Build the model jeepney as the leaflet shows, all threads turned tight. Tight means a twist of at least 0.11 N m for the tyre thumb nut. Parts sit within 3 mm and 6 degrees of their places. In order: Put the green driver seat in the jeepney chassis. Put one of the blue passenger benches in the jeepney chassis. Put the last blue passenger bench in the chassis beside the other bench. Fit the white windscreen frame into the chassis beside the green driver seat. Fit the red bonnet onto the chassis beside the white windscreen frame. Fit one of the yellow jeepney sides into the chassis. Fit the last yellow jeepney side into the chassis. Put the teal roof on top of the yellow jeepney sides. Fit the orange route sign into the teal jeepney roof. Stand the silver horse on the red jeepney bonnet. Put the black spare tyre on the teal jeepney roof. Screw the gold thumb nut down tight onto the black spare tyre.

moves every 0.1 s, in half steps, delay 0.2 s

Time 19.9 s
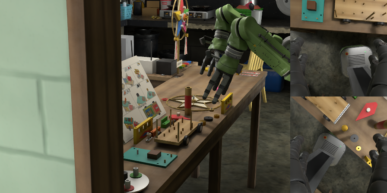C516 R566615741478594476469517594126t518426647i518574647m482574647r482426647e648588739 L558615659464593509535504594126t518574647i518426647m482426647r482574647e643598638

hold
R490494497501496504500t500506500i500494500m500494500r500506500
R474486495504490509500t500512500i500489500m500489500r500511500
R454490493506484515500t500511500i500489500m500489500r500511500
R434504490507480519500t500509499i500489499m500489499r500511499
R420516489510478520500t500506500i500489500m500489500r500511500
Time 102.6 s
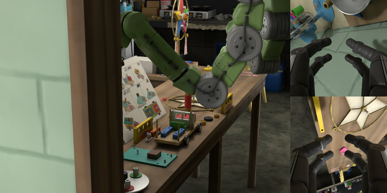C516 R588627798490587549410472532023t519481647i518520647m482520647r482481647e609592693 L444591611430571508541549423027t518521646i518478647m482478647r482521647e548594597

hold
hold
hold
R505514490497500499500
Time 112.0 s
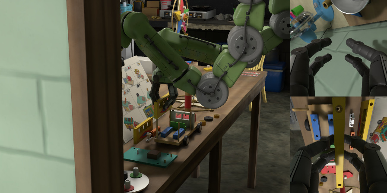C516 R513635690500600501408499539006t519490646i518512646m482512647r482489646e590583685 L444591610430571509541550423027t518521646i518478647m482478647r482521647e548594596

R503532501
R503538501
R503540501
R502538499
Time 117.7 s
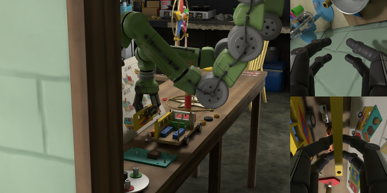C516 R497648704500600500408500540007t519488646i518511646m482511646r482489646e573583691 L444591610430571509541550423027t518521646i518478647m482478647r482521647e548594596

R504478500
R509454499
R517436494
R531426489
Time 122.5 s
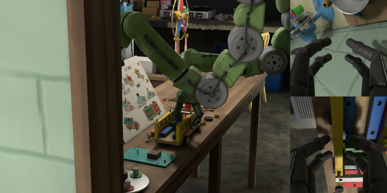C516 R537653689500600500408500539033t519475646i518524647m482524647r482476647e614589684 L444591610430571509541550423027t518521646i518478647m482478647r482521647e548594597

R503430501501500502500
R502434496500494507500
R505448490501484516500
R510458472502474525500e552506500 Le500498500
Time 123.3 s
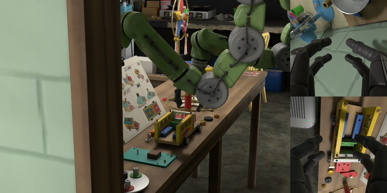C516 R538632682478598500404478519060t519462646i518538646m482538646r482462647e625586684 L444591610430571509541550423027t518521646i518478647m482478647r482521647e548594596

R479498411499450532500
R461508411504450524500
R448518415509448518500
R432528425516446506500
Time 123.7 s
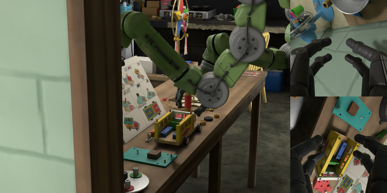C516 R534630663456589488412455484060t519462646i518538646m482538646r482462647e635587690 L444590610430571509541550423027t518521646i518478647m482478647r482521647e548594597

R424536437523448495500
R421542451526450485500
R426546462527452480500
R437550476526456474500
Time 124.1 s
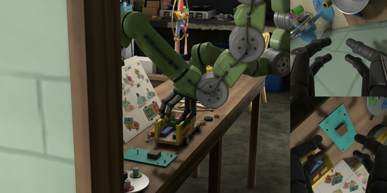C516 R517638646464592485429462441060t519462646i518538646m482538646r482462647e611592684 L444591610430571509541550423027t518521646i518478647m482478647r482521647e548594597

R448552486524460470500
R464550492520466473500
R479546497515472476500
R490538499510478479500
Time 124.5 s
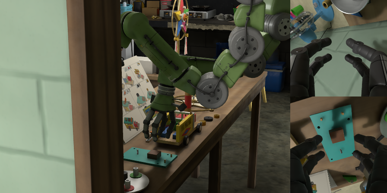C516 R506649642485599493444486418060t519462646i518538646m482538646r482462647e590590676 L444591610430571509541550423027t518521646i518478647m482478647r482521647e548594597

R497528502506484484500
R501514502503490491500
hold
hold
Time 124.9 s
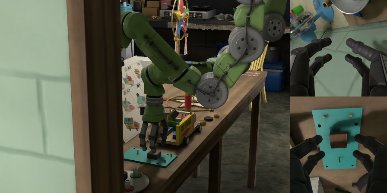C516 R504657642500600500457500410060t519462646i518538646m482538646r482462647e576586671 L444591610430571509541550423027t518521646i518478647m482478647r482521647e548594596

R503498501
hold
R502506499
R500520500499500503500
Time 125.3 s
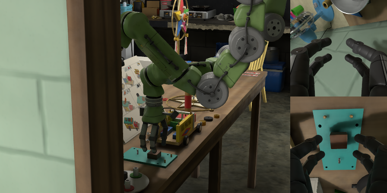C516 R504657642501600500457500410060t519462646i518538646m482538646r482462647e575586670 L444591610430571509541550423027t518521646i518478647m482478647r482521647e548594596

R501528502 L503498501
R502528503
R503522501
R503518501
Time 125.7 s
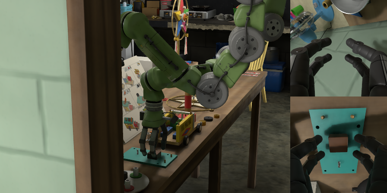C516 R504662642500600500457500410060t519462646i518538646m482538646r482462647e575587670 L444591610430571509541550423027t518521646i518478647m482478647r482521647e548594596

R503508501
R503502501
hold
hold
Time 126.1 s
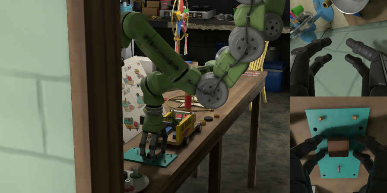C516 R504665642500600500457500410060t519462646i518538646m482538646r482462647e575587670 L444591610430571509541550423027t518521646i518478647m482478647r482521647e548594596

Rt500506500i500495500m500494500r500506500
R504498502t500511500i500489500m500489500r500511500
Rt500512500i500488500m500488500r500512500
Rt500512500i500488500m500488500r500512500
Rt500503499i500495499m500495499r500505499
Rt500510497i500485495m500484495r500515495
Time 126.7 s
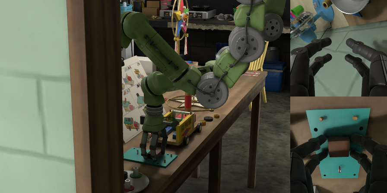C516 R504665642500600500457500410039t519473646i518528647m482528647r482472647e575587670 L444591610430571509541550423027t518521646i518478647m482478647r482521647e548594596

Rt500519493i500472489m500471489r500528489
Rt500525490i500466485m500466485r500534485
R501490502
R503480501
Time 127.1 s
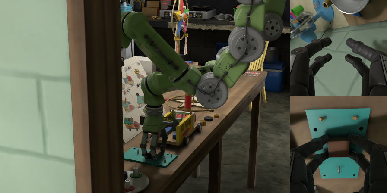C516 R504665642500600500457500410034t519475646i518525646m482525646r482475646e575587670 L444591610430571509541550423027t518521646i518478647m482478647r482521647e548594596

R503468501
R503460501t500523491
R501462502
R503470501
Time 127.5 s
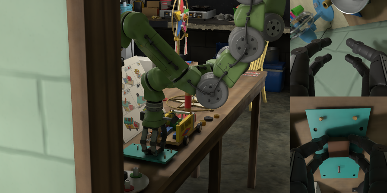C516 R504660642499600500457499410034t519475646i518525646m482525646r482475646e576587670 L444591610430571509541550423027t518521646i518478647m482478647r482521647e548594596

R503482501
hold
hold
hold
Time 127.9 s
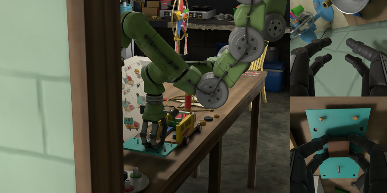C516 R504655642500600500457499410034t519475646i518525646m482525646r482475646e576586670 L444591610430571509541550423027t518521646i518478647m482478647r482521647e548594596

R498480508498490504500
R495458518497478509500
R493444526498470516500
R490432533499462520500
R489422538499454524500
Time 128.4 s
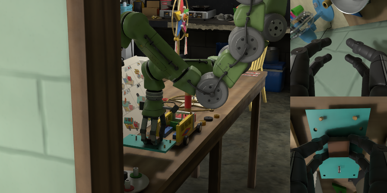C516 R503649645495600498468496405034t519475646i518525646m482525646r482475646e580586673 L444591610430571509541550423027t518521646i518478647m482478647r482521647e548594596

R489416545503448527500e530512521 Le498498501
R494418554509444525500
R500426562514442522500
R504440569519442514500
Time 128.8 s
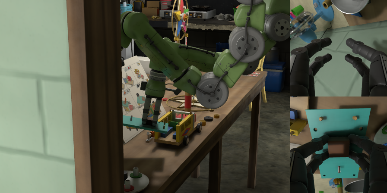C516 R500634652480598494499493400034t519475646i518525646m482525646r482475646e585588677 L444591610430571509541550423027t518521646i518478647m482478647r482521647e548594596

R508456576522440505500
R515478578525440494500
R521500577523442488500
R525522572519444481500
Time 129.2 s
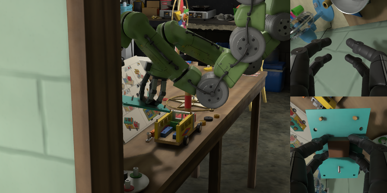C516 R500620669473596495548509413034t519475646i518525646m482525646r482475646e588588682 L444591610430571509541550423027t518521646i518478647m482478647r482521647e548594596

R528536563515448476500
R523538547511454476500
R518538531506462480500
R511532517502470484500
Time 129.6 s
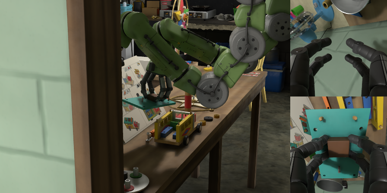C516 R506626684489599499581509442034t519475646i518525646m482525646r482475646e585588684 L444591610430571509541550423027t518521646i518478647m482478647r482521647e548594596

R507526507501478487500
R504512502501488494500
hold
R503498501
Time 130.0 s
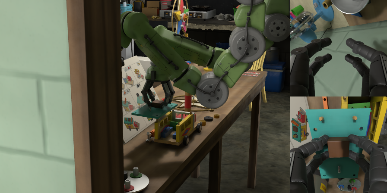C516 R508632688500600500591500459034t519475646i518525646m482525646r482475646e583588685 L444591610430571509541550423027t518521646i518478647m482478647r482521647e548594596

hold
R506498501
R520498506
R538500511
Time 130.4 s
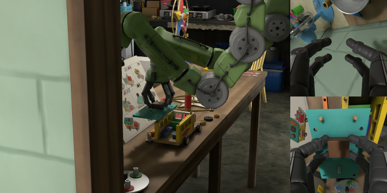C516 R508633688501600500592500461034t519475646i518525646m482525646r482475646e583588685 L444591610430571509541550423027t518521646i518478647m482478647r482521647e548594596

R553504516
R561506520
R560508519
R552512514
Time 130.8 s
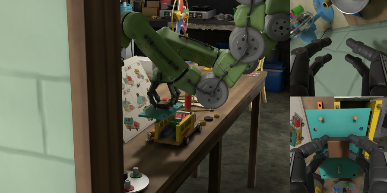C516 R516634690500600500592500461034t519475646i518525646m482525646r482475646e593590685 L444591610430571509541550423027t518521646i518478647m482478647r482521647e548594596

R535512511
R522510508500500500500
R512508504
R506506501
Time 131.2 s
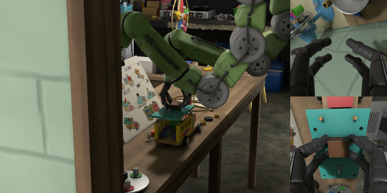C516 R526636693500600500592500460034t519475646i518525646m482525646r482475646e600592685 L444590610430571509541550423027t518521646i518478647m482478647r482521647e548594596

R502508499
R502510499
R503514501
R501516502
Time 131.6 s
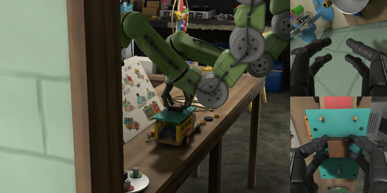C516 R527638694500600500592500460034t519475646i518525646m482525646r482475646e601592685 L444591610430571509541550423027t518521646i518478647m482478647r482521647e548594596

R500510500
hold
hold
R503500501500498500500t500518494i500475491m500474490r500525491
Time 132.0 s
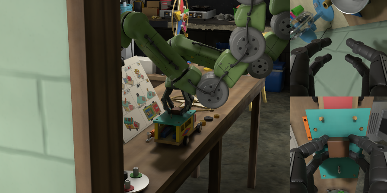C516 R527641694500600500592500461034t519475646i518525646m482525646r482475646e602593685 L444591610430571509541550423027t518521646i518478647m482478647r482521647e548594596

Rt500506498i500491498m500491498r500509498
Rt500499500i500501500m500501500r500499500
Rt500499500i500501500m500501500r500499500
Rt500498500i500501500m500501500r500498500
R502500499t500498500i500502500m500502500r500498500
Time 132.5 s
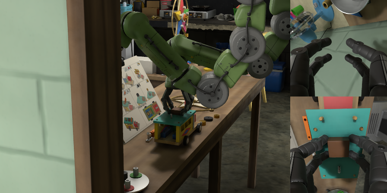C516 R527641694500600500592500461038t519474646i518527646m482527646r482473646e602593685 L444591610430571509541550423027t518521646i518478647m482478647r482521647e548594596

Rt500494500i500505500m500506500r500494500
Rt500494500i500507500m500508500r500492500
R503492501i500505500m500508500r500492500
R503482501m500506500r500493500
R503470501m500501500r500498500
R502462499r500501500
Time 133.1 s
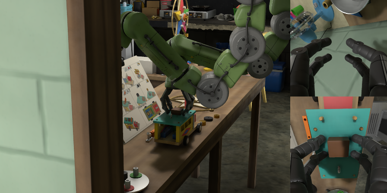C516 R527640694500600500592500461050t519467646i518533646m482534646r482466646e602593685 L444591610430571509541550423027t518521646i518478647m482478647r482521647e548594596

R502460499t500499501e489494502 Le500498500
R503466501
R501480502m500499500
hold
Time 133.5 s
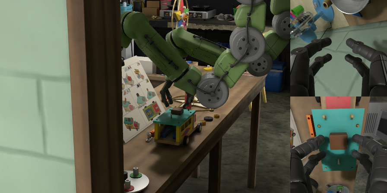C516 R527632694500600500592500461052t519466646i518534646m482535646r482465646e600591685 L444591610430571509541550423027t518521646i518478647m482478647r482521647e548594596

hold
R487490506499502503500t500503500i500498501m500498501r500502501
R470484512499502506500t500509500i500492501m500492501r500508501
R451488517498502508500t500513499i500488500m500488500r500512500
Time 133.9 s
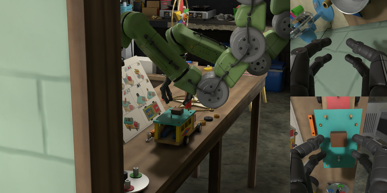C516 R526630694500600500592500461052t519466647i518534646m482534646r482465646e599590685 L444591610430571509541550423027t518521646i518478647m482478647r482521647e548594596

R439496523498502508500t500505500i500492500m500492500r500509500
R428512532496500505500t500508498i500489497m500489497r500511497
R425528539497500499500t500502500i500498500m500498500r500502500
R437544538495500489500t500505499i500494499m500494499r500506499
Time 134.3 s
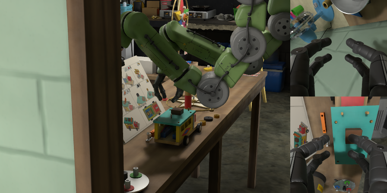C516 R516629698496600499591503460032t519476647i518525647m482525647r482475647e591590687 L444591610430571509541550423027t518521646i518478647m482478647r482521647e548594596

R450556533494500480500t500511496i500483494m500483494r500517494
R469566525494500475500t500501500i500498500m500498500r500502500
R488570515493500474500t500497502i500505502m500504502r500496502
R507566507495500477500i500510504
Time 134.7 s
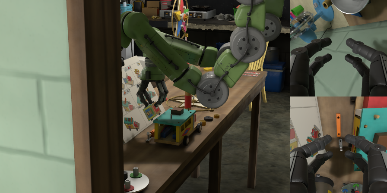C516 R501640706507600494591491460012t519485644i518512643m482513643r482487643e570585694 L444591610430571509541550423027t518521646i518478647m482478647r482521647e548594596

R515560505496502483500t500497501
R514548500497502488500m500502500
R509534499497500492500
R504518500
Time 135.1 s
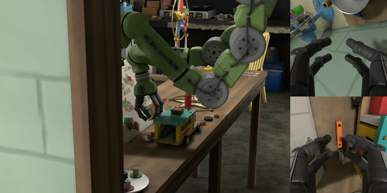C516 R502654708524596489588474460025t519479647i518520647m482521647r482480647e561581696 L444591610430571509541550423027t518521646i518478647m482478647r482521647e548594596

hold
hold
hold
R504498500
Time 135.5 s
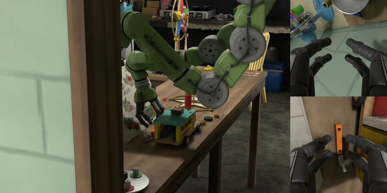C516 R503658707526596488587471460025t519479646i518520647m482521646r482479647e560581697 L444591610430571509541550423027t518521646i518478647m482478647r482521647e548594596

hold
R504506500
R508518497500498500500
R511526495
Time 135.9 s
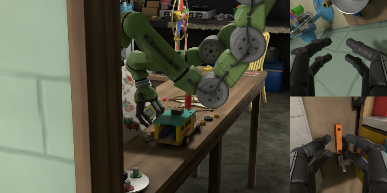C516 R503658707526596488587472460025t519479646i518520647m482521646r482479647e560581697 L444591610430571509541550423027t518521646i518478647m482478647r482521647e548594596

R511530495
R508524497
R508516497
R506508498
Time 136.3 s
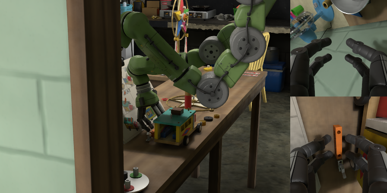C516 R504663707526596488588471461025t519479646i518521647m482521646r482479647e560582696 L444591610430571509541550423027t518521646i518478647m482478647r482521647e548594596

hold
hold
hold
hold
